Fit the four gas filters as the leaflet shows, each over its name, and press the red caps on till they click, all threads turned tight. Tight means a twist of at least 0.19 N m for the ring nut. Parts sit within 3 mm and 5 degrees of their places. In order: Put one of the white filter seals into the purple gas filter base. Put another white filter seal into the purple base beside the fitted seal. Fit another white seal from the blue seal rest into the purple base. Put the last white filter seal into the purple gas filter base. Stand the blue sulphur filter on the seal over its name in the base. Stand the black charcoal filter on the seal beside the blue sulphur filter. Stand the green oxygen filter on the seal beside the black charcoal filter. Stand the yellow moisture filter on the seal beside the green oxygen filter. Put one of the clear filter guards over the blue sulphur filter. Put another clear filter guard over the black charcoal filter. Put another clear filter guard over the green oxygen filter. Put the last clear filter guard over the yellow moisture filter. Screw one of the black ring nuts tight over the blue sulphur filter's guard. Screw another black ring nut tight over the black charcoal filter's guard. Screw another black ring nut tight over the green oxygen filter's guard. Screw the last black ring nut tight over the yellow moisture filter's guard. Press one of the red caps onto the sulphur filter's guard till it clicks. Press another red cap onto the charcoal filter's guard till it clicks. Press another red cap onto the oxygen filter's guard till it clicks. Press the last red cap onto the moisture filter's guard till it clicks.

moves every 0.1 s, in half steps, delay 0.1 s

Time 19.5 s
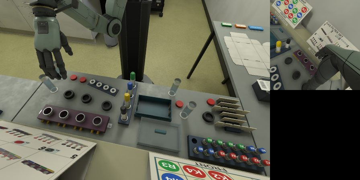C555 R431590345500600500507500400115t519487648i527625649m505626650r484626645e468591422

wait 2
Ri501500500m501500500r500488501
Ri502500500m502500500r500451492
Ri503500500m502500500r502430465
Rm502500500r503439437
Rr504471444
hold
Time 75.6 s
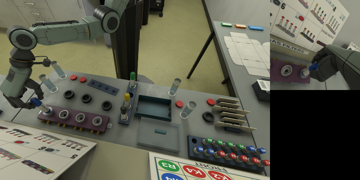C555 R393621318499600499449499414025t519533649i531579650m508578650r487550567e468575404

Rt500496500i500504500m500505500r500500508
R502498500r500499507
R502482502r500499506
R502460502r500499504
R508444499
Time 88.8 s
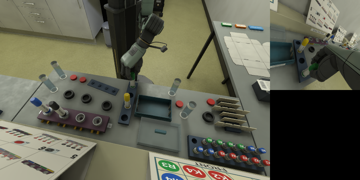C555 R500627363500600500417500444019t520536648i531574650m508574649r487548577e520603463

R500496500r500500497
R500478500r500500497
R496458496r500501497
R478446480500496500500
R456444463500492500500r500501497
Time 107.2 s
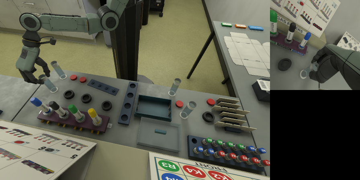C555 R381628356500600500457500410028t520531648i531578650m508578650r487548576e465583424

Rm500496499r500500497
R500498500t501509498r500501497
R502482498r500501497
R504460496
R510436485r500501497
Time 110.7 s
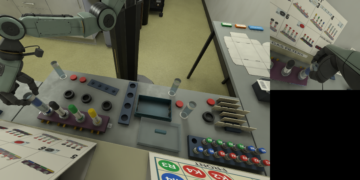C555 R393613317501600499457500410027t519531649i531577650m507578650r486552568e465571403

hold
hold
hold
hold
R500500500t501505499i499497499m500498499
R500502500t500501500i500499500m500499500
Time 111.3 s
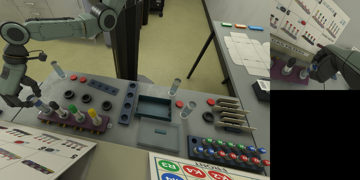C555 R393617317500600499457499410027t519531649i531577650m507578650r486552568e465572403

Rt500499500i500501500m500501500
R500502500
Rt500499500i500501500m500502500
Ri500501500
Rt500495500i500505500m500505500
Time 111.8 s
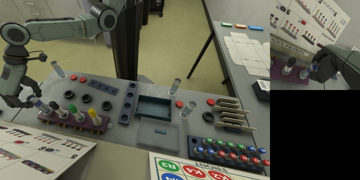C555 R393617317500600499457499410031t519529649i531579650m508579650r486552568e465572403

Rt500493500i500510500m500508500r500498505
Rt500495500i500508500r501497508
Rt500499500r501497508
R502496500r500499506
R502480500i499500500r500499504
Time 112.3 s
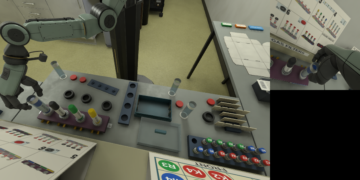C555 R393617317500600499457499410045t519523649i531588650m508587650r487549576e465572403

R500460504m501500500r500500503
R498448520
R495450543r500500501
R492466571
R491484594
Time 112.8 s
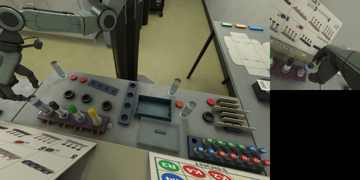C555 R392606323500600499457499410044t519524649i530588650m509587650r487549579e464573405

R490500604
R490506606502500500500
R490512604
R490516604
R490522604
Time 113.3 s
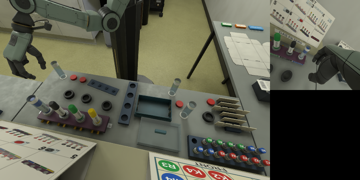C555 R389607352499600499457499410044t519524649i530588650m509587650r486548579e467582420

R489524602
R489530600
R491534594
R494534569
R495532543
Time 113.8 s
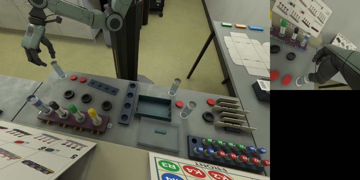C555 R387614378499600499457499410044t519524649i530588650m509587650r486548579e470589434

R498520520
hold
R500500500
hold
R500502500
R500516500500502500500
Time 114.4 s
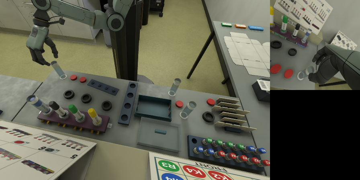C555 R386618382500600500457500410044t519524649i530588650m509587650r486548579e472590437

R500530500
R500536500
R500536502502500500500t500502500i500497500m500498500
R500526502t500506500i500494500m500495500
R500514500
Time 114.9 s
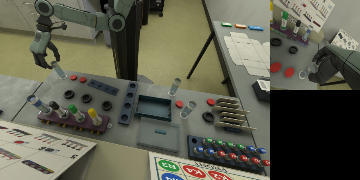C555 R386625382500600500456500410043t519524649i530587650m509587650r486548579e474591437

R500506500t500505500i500494500m500495500
R502504500t500505500i500494500m500495500
Ri500494500m500495500
Rt500499500i500499500m500495500
Rm500498500
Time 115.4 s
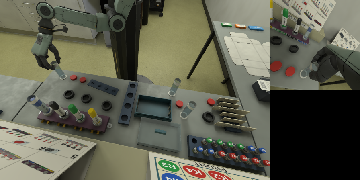C555 R386627382500600500456500410029t519530649i531579651m509579650r486548579e474591437

Rt501507499i500496499m500498499
Rt501513497i500493498m499497498r500500497
Rt501511498i500494499m500498499r500500496
Rt501510498m500497499
Rt501510498i499494498r500500497
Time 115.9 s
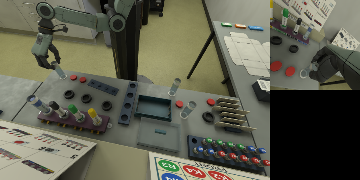C555 R386628382500600500456500410027t519531649i531578650m508578650r487548577e474591437

R500496500i498493498r500500497
R502480496t501511498r500500497
R505460487m500496499r500501497
R516442466r500501497
R528432446r500501497
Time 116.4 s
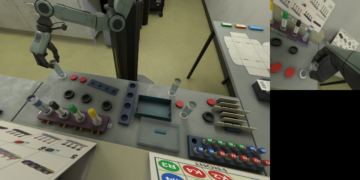C555 R387623381500600500456500410027t519532649i531578650m508578650r487549572e473591437

R533430434t501512497i499492498r500501497
R534434426t501514497m499495498
R536442423r500501498
R535444421r500502499
R535446420i499491498m500495498
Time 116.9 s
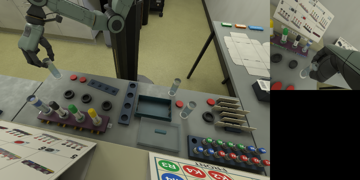C555 R395605363500600501456500410027t519532649i531578650m508578650r486550568e472588427

R537448417
R537452417
R537454415
R536458413
R534462412498500500500
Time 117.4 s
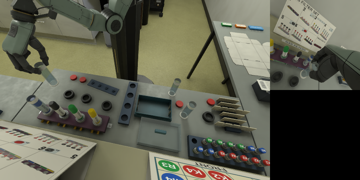C555 R406591340500600501456501410026t519532649i531578650m508577650r486552568e471581413

R532468408
R528478410
R518492428
R510504449
R503506475
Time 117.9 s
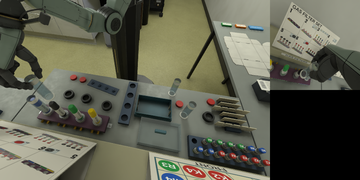C555 R413584316500600501456501410026t519532649i531578650m508577650r486552568e471573399

hold
hold
R500500502
R500502500
R500512502498500498500
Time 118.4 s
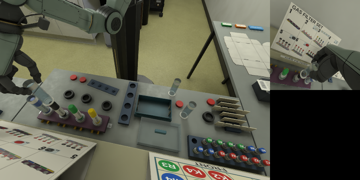C555 R414585313500600500456500410026t519532649i531578650m508577650r486552568e472572397

R500524504498500496500
R500530504
R500536504
R502548502
R502558500
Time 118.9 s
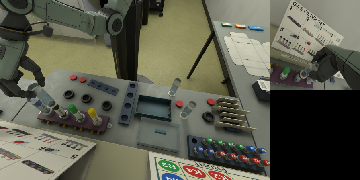C555 R414592313502600499456500410026t519532649i531578650m508577650r486552568e473575400

R502562500
R500562500
R500562502
R500558502
R500546500
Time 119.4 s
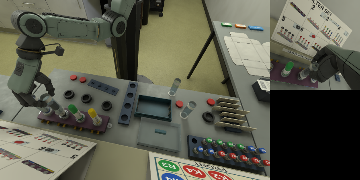C555 R414609313502600499456500410026t519532649i531578650m508577650r486552568e476580404

R500532502
R500514502
hold
hold
Rt502510498i498493498m500497499
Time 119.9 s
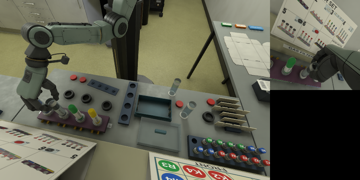C555 R414617313502600499456500410026t519532649i531578650m508577650r486552568e478581405

R500502500t501503499i499498499m500499499
Rt500499500i500501500m500501500
R502502500
Ri500501500m500501500
R500500500t500499500i500501500m500501500
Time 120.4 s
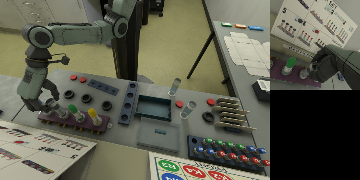C555 R414617313502600499456500410030t519530649i531579651m508579650r486552568e478581405

Rt500497500i500503500m500503500
Rt500493500i500508500m500508500r500498503
Ri500508499m500508500r500497507
Rt500497499r500497508
Ri500502500r500498507
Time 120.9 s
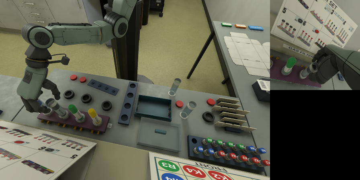C555 R414617313502600499456500410044t519524649i531587650m508587650r487549572e478581405

R500496500t500501500r500499505
R500478500i500499500
R504458502r500500502
R519444506
R539438510
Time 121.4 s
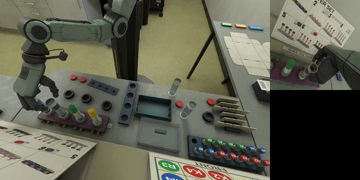C555 R415611313502600499456499410044t519525649i531587650m508588650r487548579e477581405

R569448518
R591464524502498500500
R604478528502496500500
R606486528
R606492528
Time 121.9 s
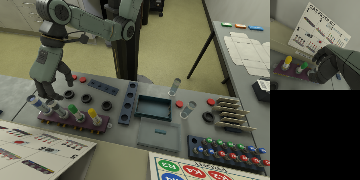C555 R437599319500600498457499410044t519525649i531587650m508588650r487548579e487587408

R604496528502498498500
R606498528
R606500528502496500500
R606502528
R606504528
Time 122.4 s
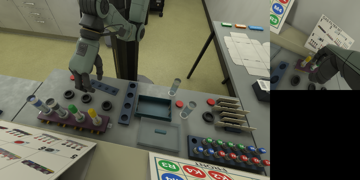C555 R465598327500600498459498409044t519525649i531587650m508588650r487548579e502595416

R606506528502498498500
R606508528
R606510528502496498500
R606510528
R604512528502498500500
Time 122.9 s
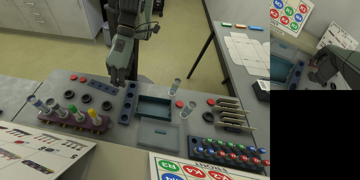C555 R495600335500600499461499408044t519525649i531587650m508588650r487548579e514600427

R604514528502498500500
R604514528
R602516529502498498500
R602518527502496498500
R602520527502496500500
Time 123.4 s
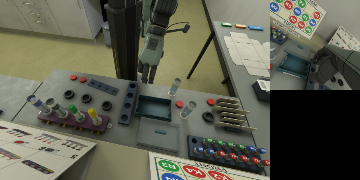C555 R523604343500600500462500408044t519525649i531587650m508588650r487548579e522602437

R601522525
R601528525
R597534525500498498500
R590538526500496498500
R567540521
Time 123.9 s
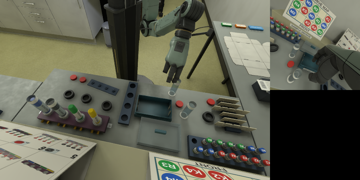C555 R551612350499600500463499407044t519525649i531587650m508588650r487548579e525603443

R542538513
R519524506
hold
hold
hold
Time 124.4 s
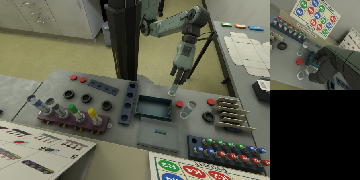C555 R559618353500600500464500407044t519525649i531587650m508588650r487548579e525603446

R500514500
R500530498
R500538498
R500534500t500502500i500499500m500499500
R500524502t500505500i500495500m500495500
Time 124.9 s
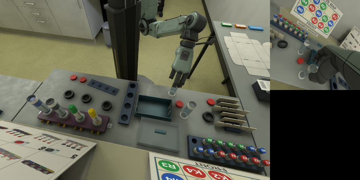C555 R559624353500600500464500407044t519525649i531587650m508588650r487548579e523603448

R500514500
R500508500t500505500i500496500m500495500
R500504500t500505500i500495500m500495500
hold
Rt500504500i500495500m500495500
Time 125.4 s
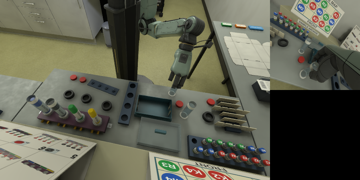C555 R559627353500600500464500407030t519531649i531581650m508581650r487548579e522603449

Rt500500499i500501500m500495500
Rt501505499i499498500m500499500
Rt501511498i499496499m500498499r500501497
Rt501514497i499495499m500497498r500500496
Rt501510498m500497498
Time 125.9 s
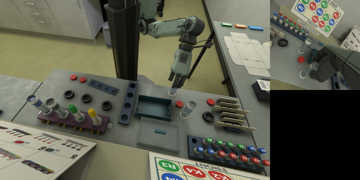C555 R559627353500600500464500407028t519533649i531580650m508579650r487549578e522603449

Rt501510498i499494499m500495498r500500497
R500496500r500500497
R494478499r500500497
R483458494t501511497i499494498r500501497
R460444484r500501497
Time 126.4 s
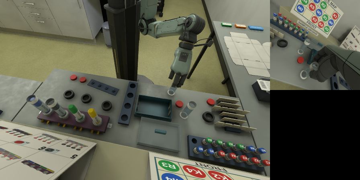C555 R558624352500600500464500407027t519533649i531580650m508579650r487548573e523603449

R435436475r500501497
R416438469502502502500t501513497i499493498m500494498r500501497
R412446468
R410452468500502500500r500501498
R408456466r500502499
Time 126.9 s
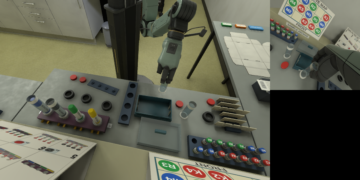C555 R538608345500600501464501407027t519533649i531579650m508579650r486550568e524603441

R406458466500504502500
R406460466
R405464464498502502500
R403466465
R404466467500502500500
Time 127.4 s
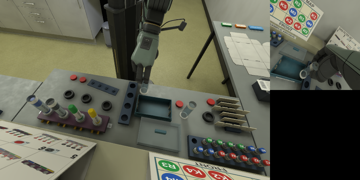C555 R511597335500600500462501408027t519533649i531579650m508579650r486552568e521601428

R404466467500504500500
R403468465
R401470465498502502500
R401472465498502502500
R402474467
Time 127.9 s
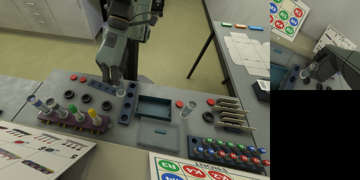C555 R484589326501600501460501408027t519533649i531579650m508579650r486552568e509595412

R402474467500504502500
R401476465
R401480463
R399484465498502500500
R400490467
